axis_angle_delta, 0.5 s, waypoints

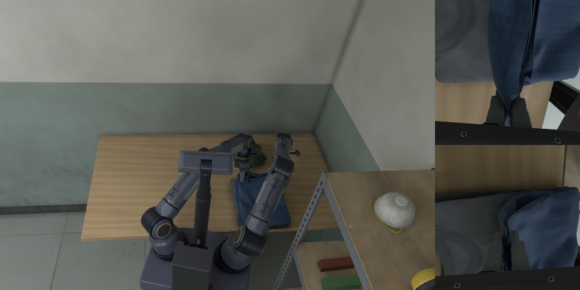R 548 -320 164, -29 -9 -95, -91 -28 30, 8. L 489 -129 164, -29 -9 -95, -91 -28 30, 6. Base. Camera -771 -99 1603, 71 7 -70, 17 -98 8

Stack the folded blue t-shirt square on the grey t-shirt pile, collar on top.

right position: 3.3 1.0 -4.7; rotation: -0.27 0.96 0.00 2.9; gripper: 0.4
left position: 3.4 1.0 -4.7; rotation: -0.25 0.97 0.07 2.9; gripper: 0.5
base: 0.0 0.0 0.0
